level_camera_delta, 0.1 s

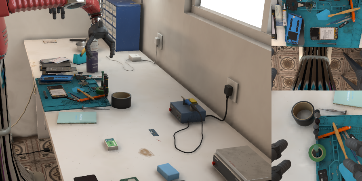R -147 545 1978, 17 82 -55, -95 0 -30, 88, tips 18 -52 147, 18 51 147, -18 51 147, -18 -51 147. L -354 362 2002, 0 100 0, 30 0 -96, 126, tips 18 74 147, 18 -74 147, -18 -74 147, -18 74 147. Camera 735, 1 34 94, 100 -3 0

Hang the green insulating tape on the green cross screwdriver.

R500501499500500500501t500501500i500500500m500500500r500500500 L500501500
